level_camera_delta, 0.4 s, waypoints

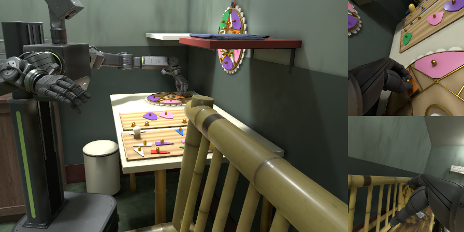R -224 178 692, 72 69 -8, 45 -54 -71, 81, tips 13 -10 103, 18 89 104, 3 90 105, -11 90 102, -24 88 86. L 42 386 1752, 0 100 0, -59 0 81, 5, tips 12 -31 105, 20 -49 105, 5 -48 105, -8 -34 53, -18 -33 47. Base. Camera 437, 0 29 96, 100 -1 0

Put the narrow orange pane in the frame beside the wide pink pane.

R500500500500500500500i500500500m500500500r500500500 L500509500500505499495t501495498i499502499m500502499r500500500l500500500 B500500500
